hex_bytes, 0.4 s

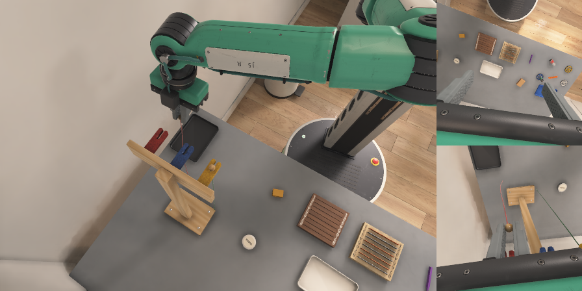R -89 590 326, -8 99 -14, 87 1 -49, 12. L 534 373 162, 0 100 0, 93 0 -38, 110. Camera 1836, 0 92 39, 100 1 0

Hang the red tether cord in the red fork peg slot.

6E87A56BE8057E2873FF4800800800800800800000
